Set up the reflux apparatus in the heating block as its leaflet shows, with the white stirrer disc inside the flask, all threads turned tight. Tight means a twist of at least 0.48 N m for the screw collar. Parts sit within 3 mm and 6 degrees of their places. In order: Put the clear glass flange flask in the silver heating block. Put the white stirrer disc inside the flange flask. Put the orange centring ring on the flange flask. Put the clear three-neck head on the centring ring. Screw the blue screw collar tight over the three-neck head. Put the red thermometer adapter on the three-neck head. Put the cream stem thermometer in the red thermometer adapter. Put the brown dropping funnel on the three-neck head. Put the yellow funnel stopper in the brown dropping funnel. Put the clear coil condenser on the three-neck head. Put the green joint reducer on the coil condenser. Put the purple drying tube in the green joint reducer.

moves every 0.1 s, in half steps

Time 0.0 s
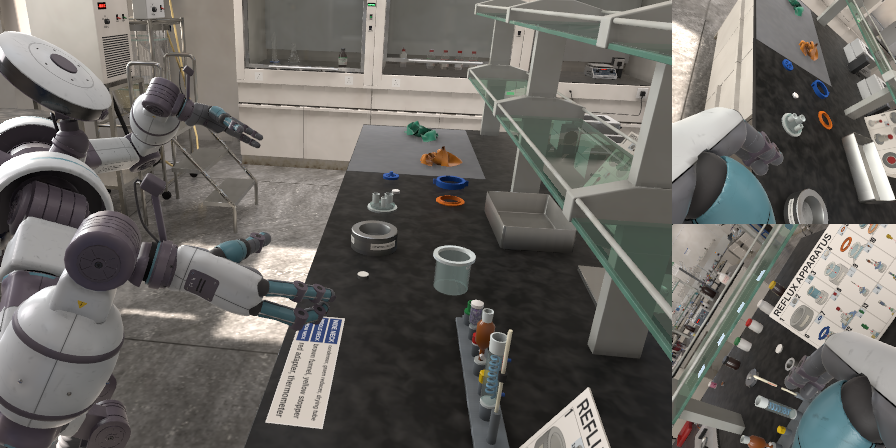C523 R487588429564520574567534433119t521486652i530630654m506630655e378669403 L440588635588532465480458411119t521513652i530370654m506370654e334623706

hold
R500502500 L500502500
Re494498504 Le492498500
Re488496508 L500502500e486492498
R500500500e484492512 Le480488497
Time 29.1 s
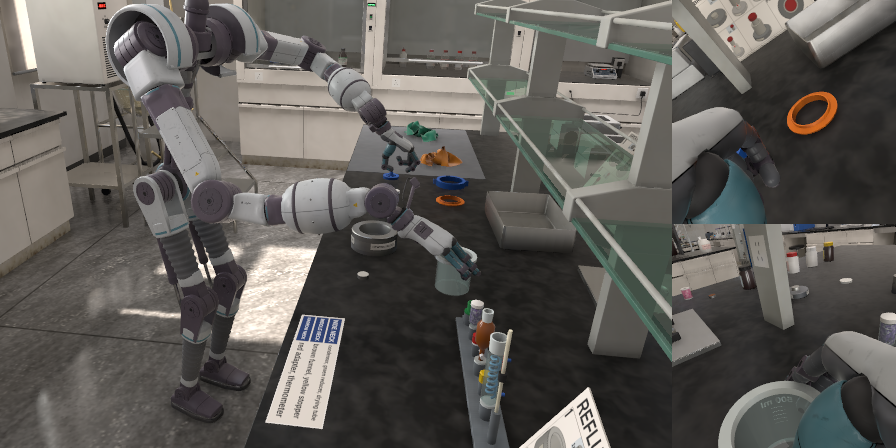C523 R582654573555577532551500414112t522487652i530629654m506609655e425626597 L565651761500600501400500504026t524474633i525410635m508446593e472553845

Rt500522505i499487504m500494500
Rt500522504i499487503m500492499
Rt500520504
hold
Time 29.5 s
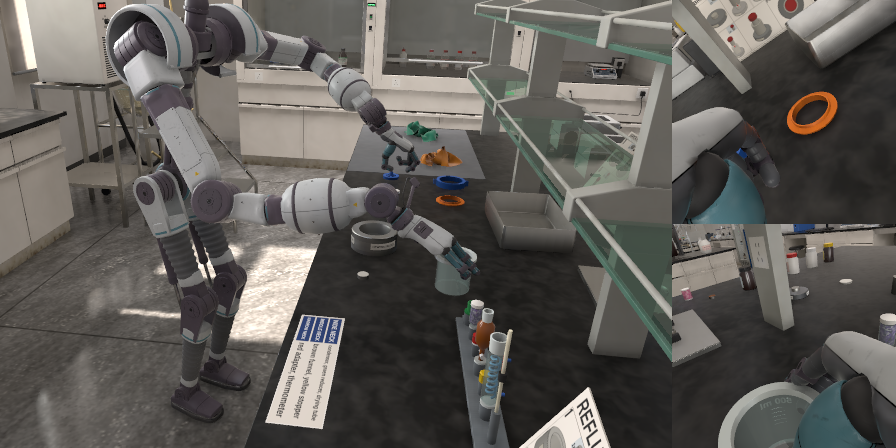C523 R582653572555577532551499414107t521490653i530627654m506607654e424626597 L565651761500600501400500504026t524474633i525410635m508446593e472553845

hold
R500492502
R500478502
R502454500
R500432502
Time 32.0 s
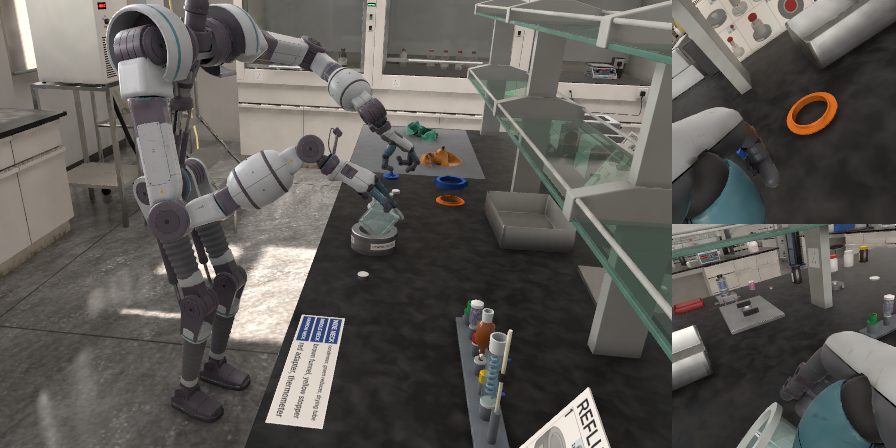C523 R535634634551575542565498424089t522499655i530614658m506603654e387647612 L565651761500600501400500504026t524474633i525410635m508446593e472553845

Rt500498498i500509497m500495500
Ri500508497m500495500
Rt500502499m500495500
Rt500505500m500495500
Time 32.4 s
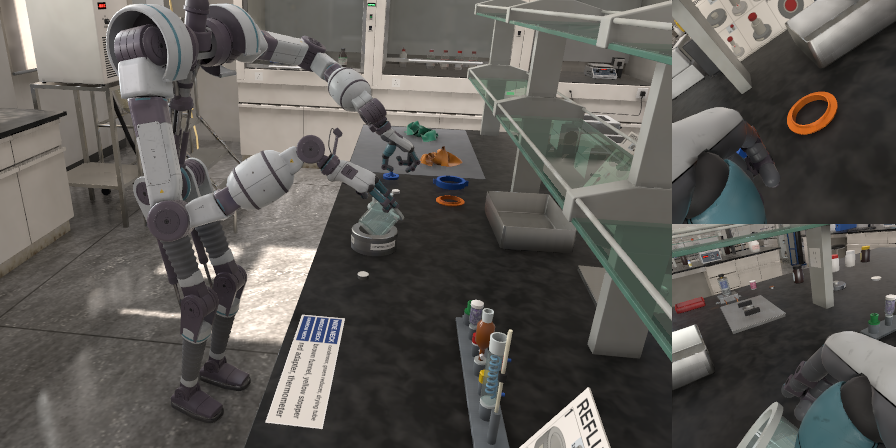C523 R535634634551575542565498424090t522498653i529618657m506598654e387646612 L565651761500600501400500504026t524474633i525410635m508446593e472553845

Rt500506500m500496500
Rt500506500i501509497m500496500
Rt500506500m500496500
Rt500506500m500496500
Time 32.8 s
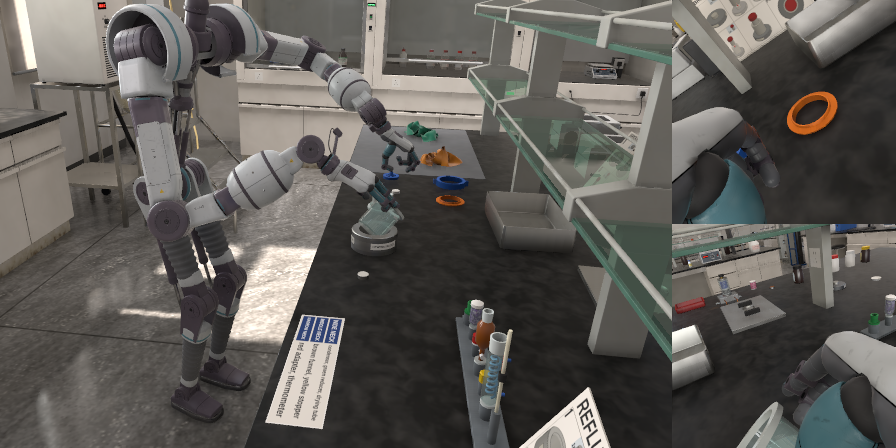C523 R535634634551575542565498424081t522505653i530621656m506592654e387646612 L565651761500600501400500504026t524474633i525410635m508446593e472553845

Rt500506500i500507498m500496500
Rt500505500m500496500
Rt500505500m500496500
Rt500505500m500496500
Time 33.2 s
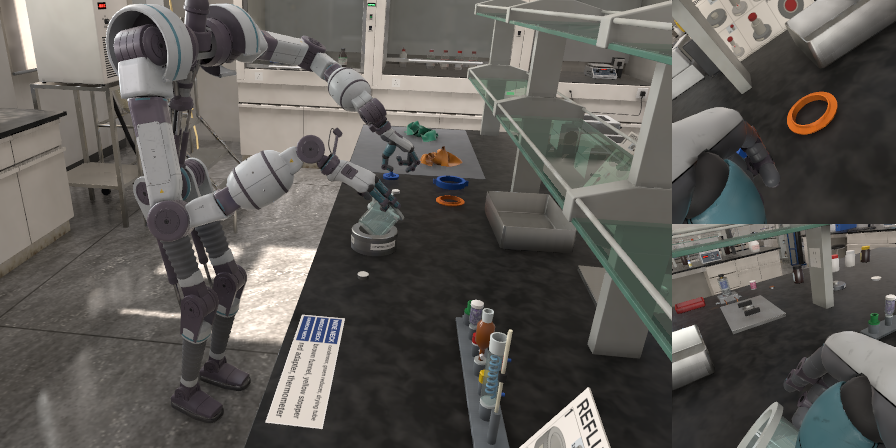C523 R535634634551575542565498424075t522512653i530626655m506587654e387646612 L565651761500600501400500504026t524474633i525410635m508446593e472553845

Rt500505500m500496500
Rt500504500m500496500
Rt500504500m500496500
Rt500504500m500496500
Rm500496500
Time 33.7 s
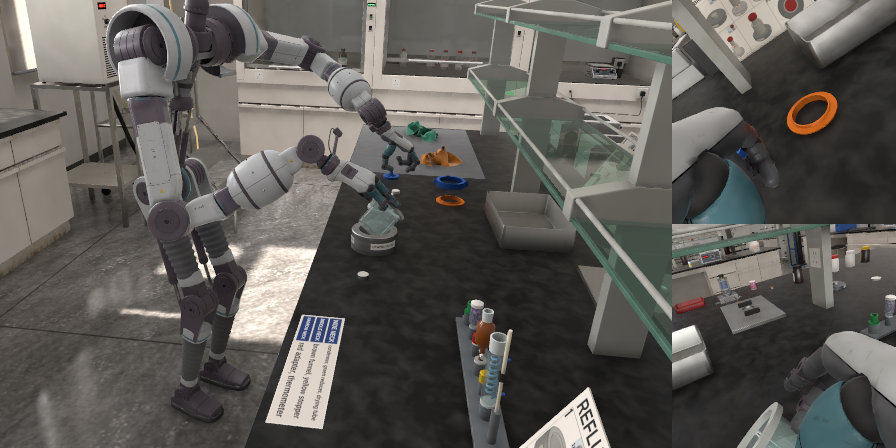C523 R535634634551575542565498424065t522518653i530627655m506581654e387646612 L565651761500600501400500504026t524474633i525410635m508446593e472553845

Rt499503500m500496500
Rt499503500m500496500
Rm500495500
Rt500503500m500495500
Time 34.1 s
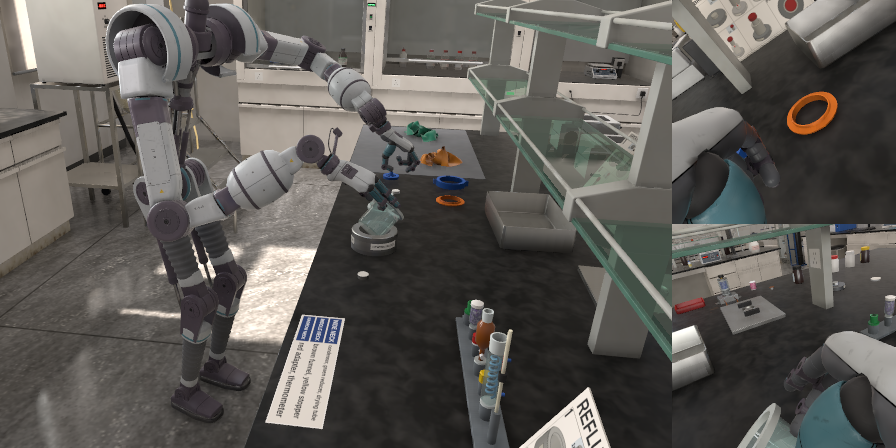C523 R535634634551575542565498424060t521521653i530627655m506577654e387646612 L565651761500600501400500504026t524474633i525410635m508446593e472553845

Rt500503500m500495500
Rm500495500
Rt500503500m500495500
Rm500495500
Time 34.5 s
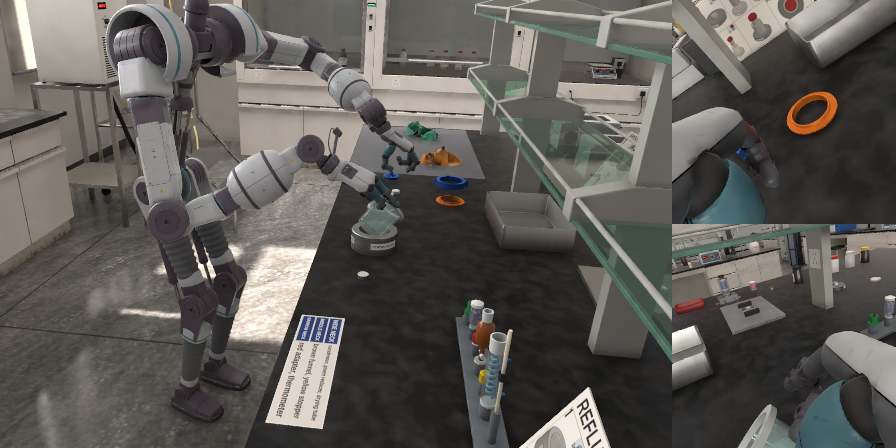C523 R535634634551575542565498424054t521524653i530627655m506572654e387646612 L565651761500600501400500504026t524474633i525410635m508446593e472553845

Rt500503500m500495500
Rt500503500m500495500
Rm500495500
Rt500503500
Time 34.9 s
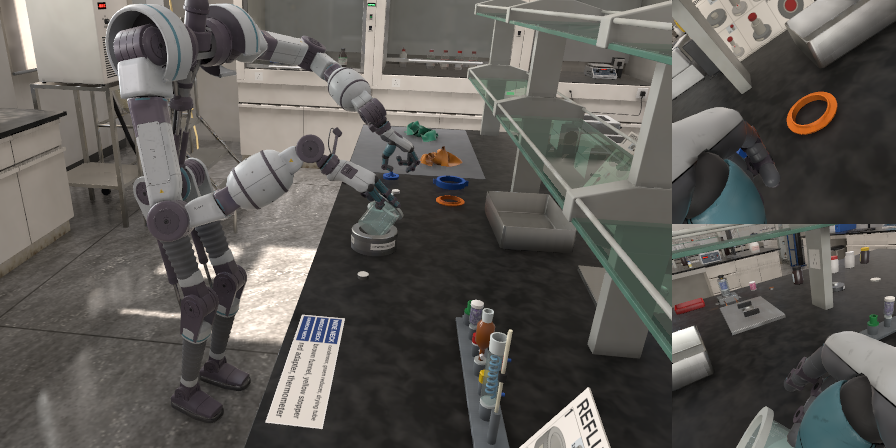C523 R535634634551575542565498424048t522527653i530627655m506566654e387646612 L565651761500600501400500504026t524474633i525410635m508446593e472553845

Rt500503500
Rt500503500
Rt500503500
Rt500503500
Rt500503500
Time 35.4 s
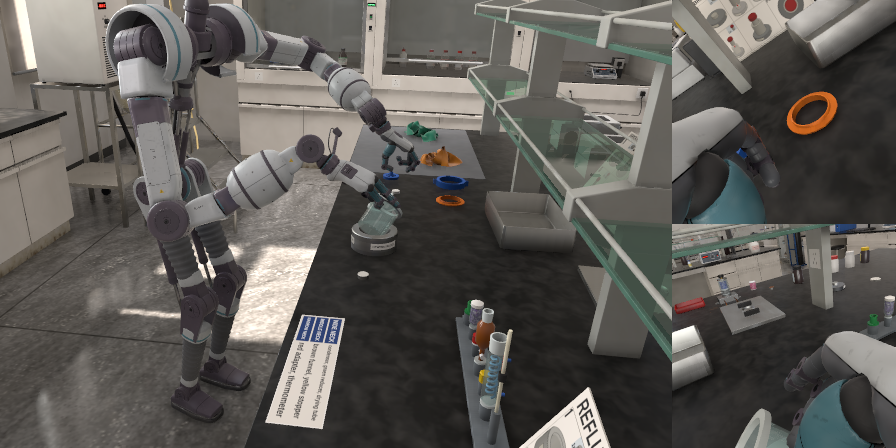C523 R535634634551575542565498424042t522533653i530627655m506564654e387646612 L565651761500600501400500504026t524474633i525410635m508446593e472553845

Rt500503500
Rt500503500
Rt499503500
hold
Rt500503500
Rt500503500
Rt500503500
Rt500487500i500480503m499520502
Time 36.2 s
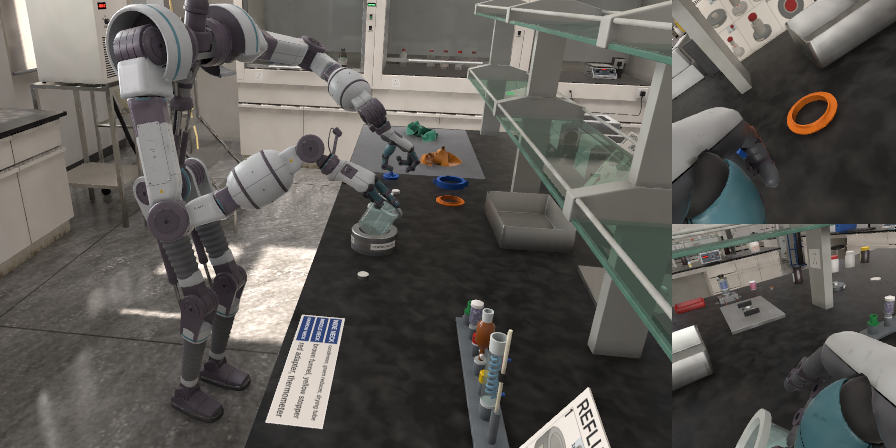C523 R535634634551575542565498424037t521538653i530627655m506564654e387646612 L565651761500600501400500504026t524474633i525410635m508446593e472553845

R502504502498498502500t500480499i500468500m499540501
R502504500497494505500t500480500i500477499m500536499
R502500498497492507500t500487500i500495496m500523498
R500500498495490507500t500491500i500508498
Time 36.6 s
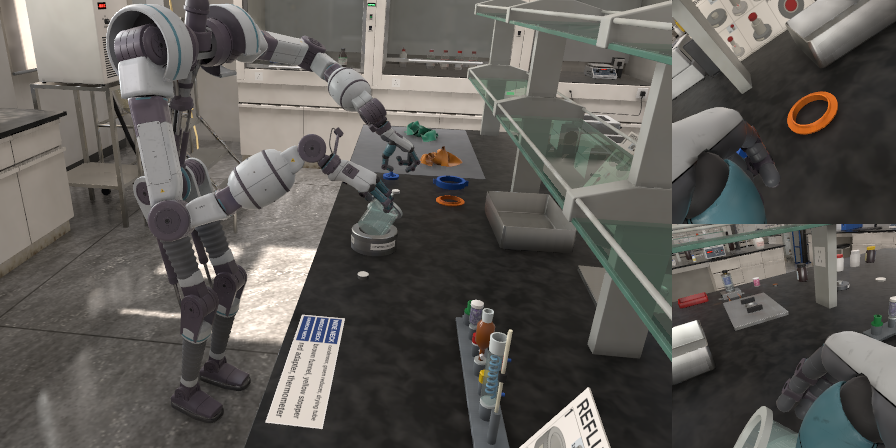C523 R535635634548577542567498426063t521517653i530598655m506603654e389645610 L565651761500600501400500504026t524474633i525410635m508446593e472553845

R498500498495490507500t500491500i500510500m500506501
R498500498495490509500t500490500i500510500m500507501
R500500498495492509500t500489500i500511500m500509501
R500502500495494507500t500489500i500511500m500510500
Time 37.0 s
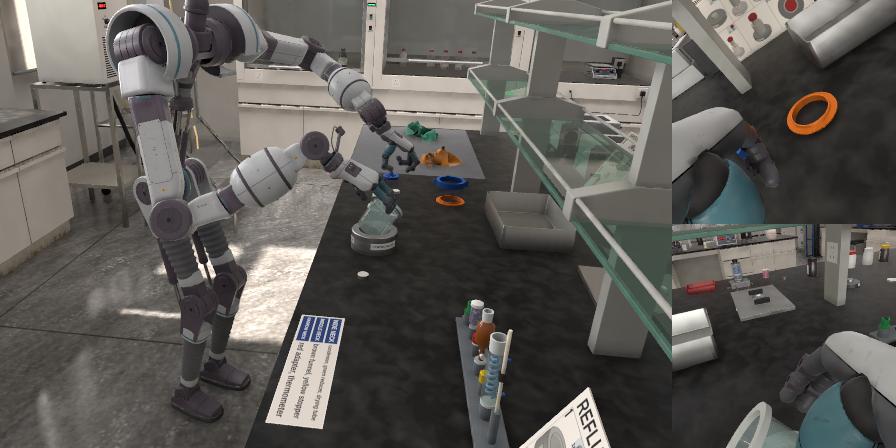C523 R535635634541581542572500431086t521505653i530611655m506612655e392643605 L565651761500600501400500504026t524474633i525410635m508446593e472553845

Rt500489500i500511500m500510500
Rt500489500i500508500m500510500
Rt500489499i500506500m500511500
Rt500492499i500507499m500509500
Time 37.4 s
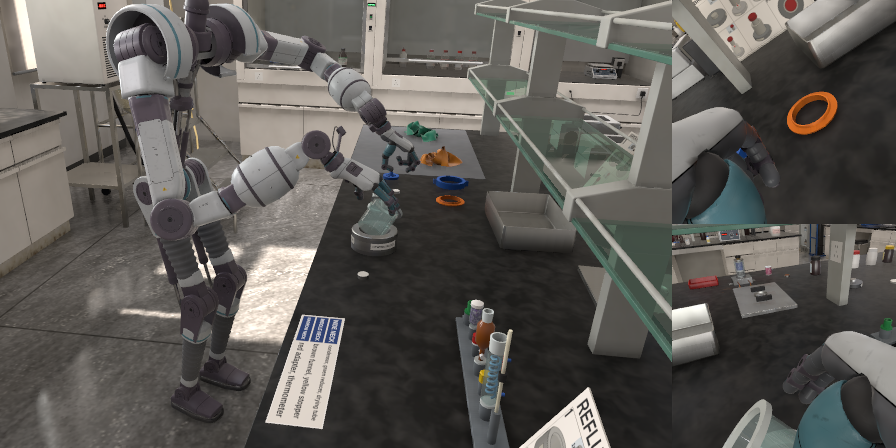C523 R534635634539582541573500432111t521492653i530623655m505623655e392643605 L565651761500600501400500504026t524474633i525410635m508446593e472553845

Ri500506499
hold
hold
R500500500500498500500i500501500
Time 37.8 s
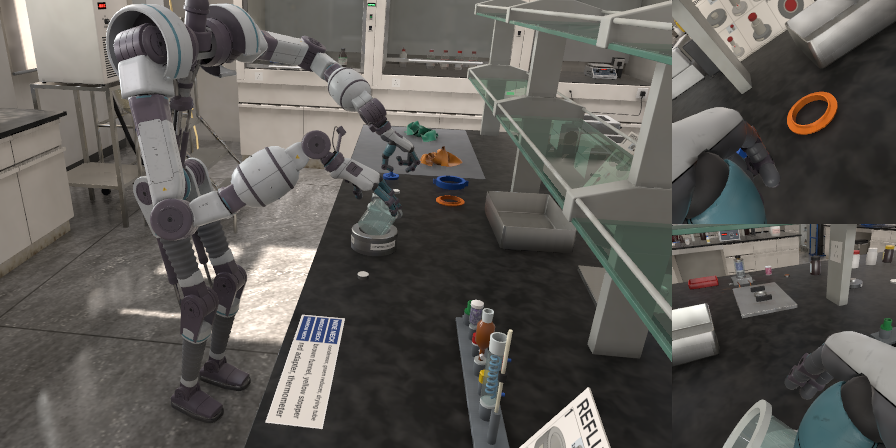C523 R534635634539582541573500432119t521487652i530629653m505630655e392643605 L565651761500600501400500504026t524474633i525410635m508446593e472553845

hold
hold
hold
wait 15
R505508503
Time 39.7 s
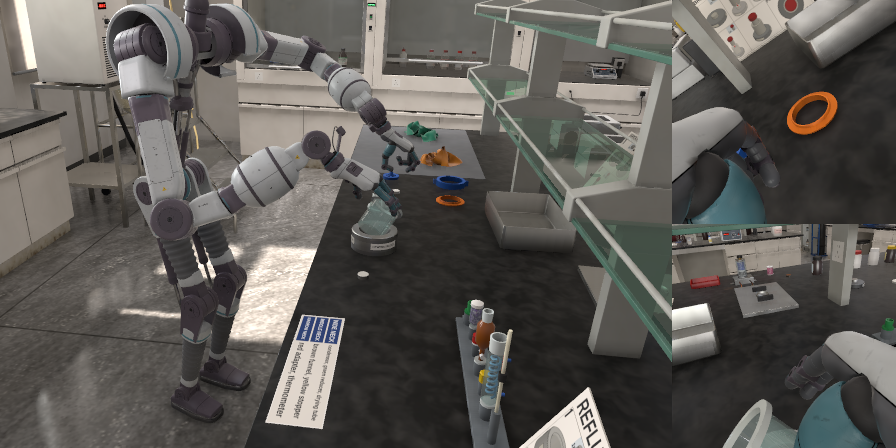C523 R534635634539582542574500432119t521487652i530630653m505630655e392643604 L565651761500600501400500504026t524474633i525410635m508446593e472553845

R507516507
R512530514
R517536520
R519540521500502500500
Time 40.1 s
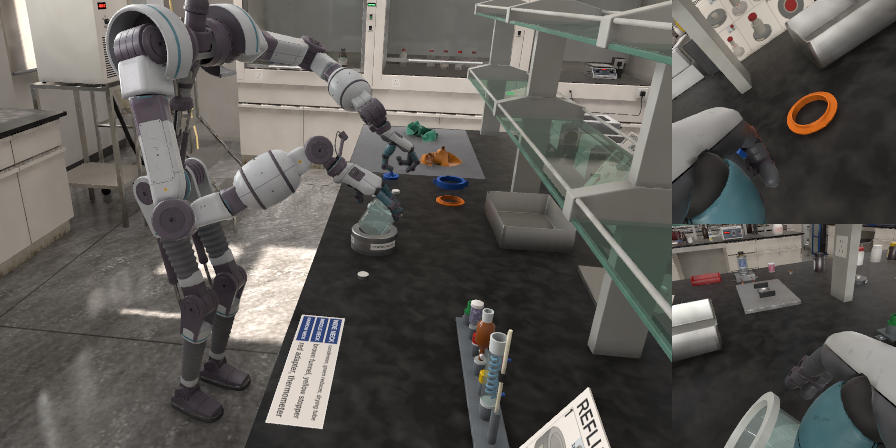C523 R536639635539582542574500432119t521487652i530630653m505630655e393644607 L565651761500600501400500504026t524474633i525410635m508446593e472553845

R519540520
R514534516
R510524513e501502506
R505512505
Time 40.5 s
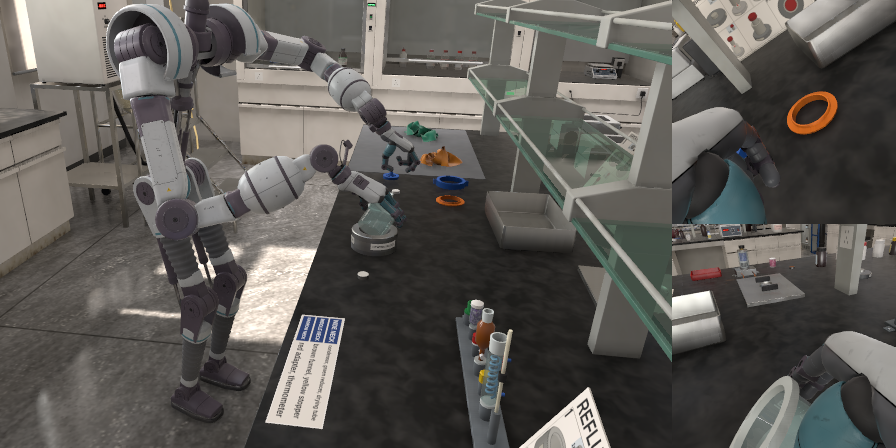C523 R540647639539582541573500432119t521487652i530630653m505630655e393645611 L565651761500600501400500504026t524474633i525410635m508446593e472553845

hold
hold
hold
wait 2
Rt500507502i500499501m500498500
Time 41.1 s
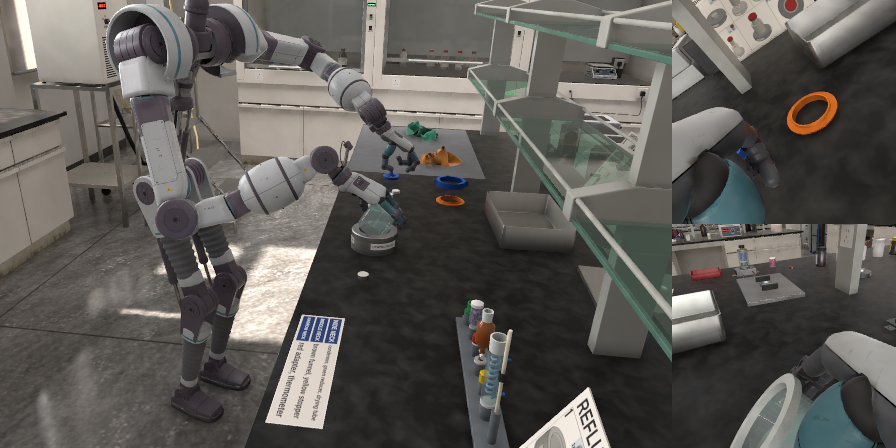C523 R540647640539582541573500432119t521487652i530630653m505630655e393645610 L565651761500600501400500504026t524474633i525410635m508446593e472553845

Rt500511501i500495501m500495499
Ri500495501
Rt500506501i500493501m500496500
Rt500505500i500494500m500494500
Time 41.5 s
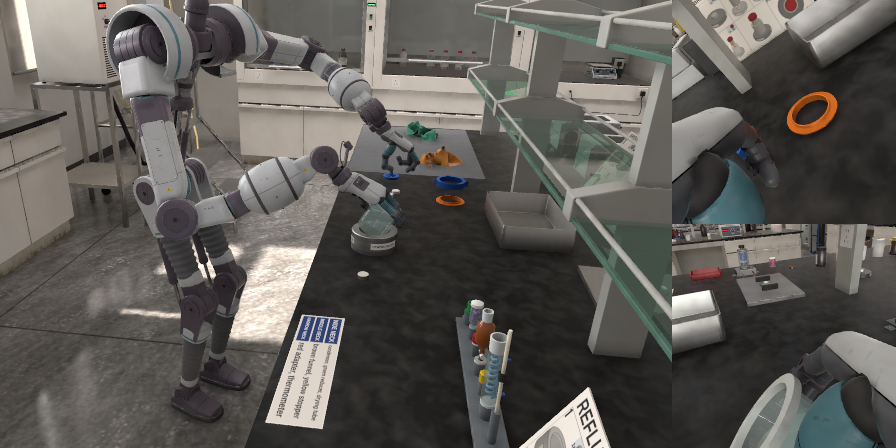C523 R540647640539582541573500432107t521497653i530625655m506626654e393645610 L565651761500600501400500504026t524474633i525410635m508446593e472553845

Rt500506500
Rt500504500i500496500m500495500
Rt500499500i500495500m500494500
Ri500495500
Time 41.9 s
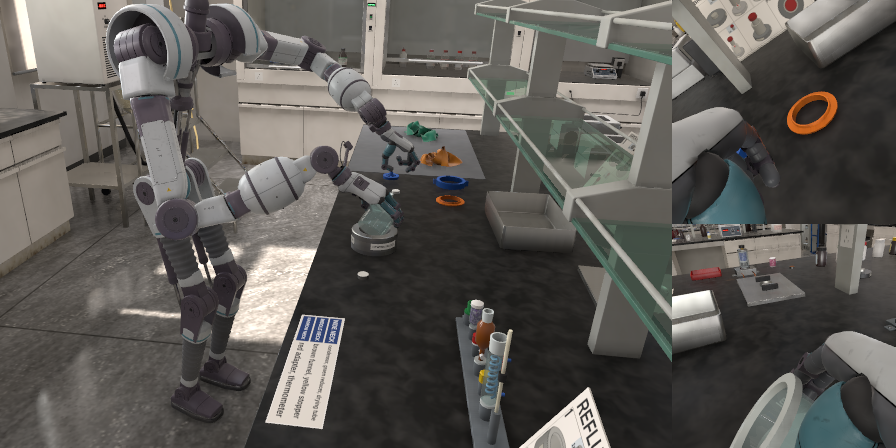C523 R540647640539582541573500432096t521501653i530616655m506618654e393645610 L565651761500600501400500504026t524474633i525410635m508446593e472553845

R500500500i500496500m500495500
Ri500495500m500495500
Ri500495500m500495500
Ri500496500m500495500
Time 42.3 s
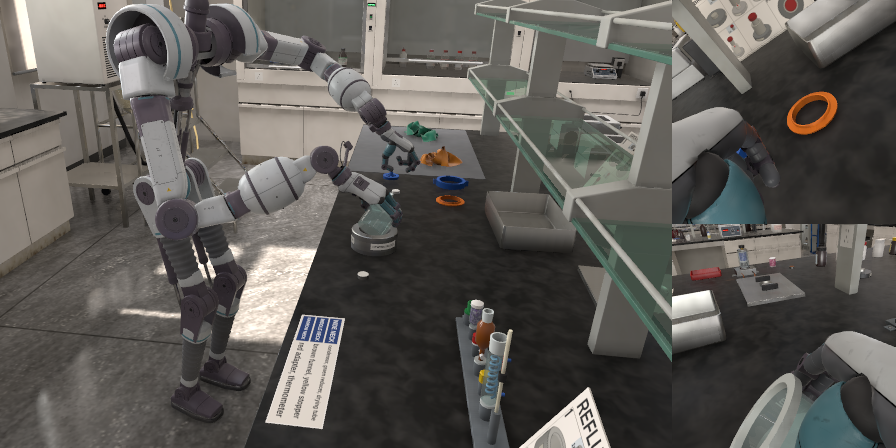C523 R540647640539582541573500432091t521500653i530610655m506612654e393645610 L565651761500600501400500504026t524474633i525410635m508446593e472553845

Ri500495500m500495500
Ri500495500m500495500
Ri500501500m500495500
Rt500506501i500498500m500499500
